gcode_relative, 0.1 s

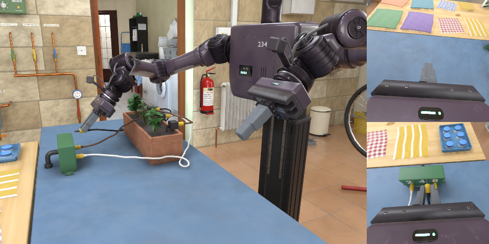R 654 -307 937, 65 -15 -74, -23 -97 0, 13. L 577 325 1059, 74 -20 -64, -26 -97 0, 0. Base. Camera 990 655 1222, -61 -75 -27, -78 63 0

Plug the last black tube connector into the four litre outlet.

T1 G91 G1 X-0.7 Y6.3 Z-0.7 A0.0 B0.0 C-0.6 S0.3
T2 G91 G1 X0.0 Y0.0 Z0.0 A0.0 B0.0 C0.0 S0.3
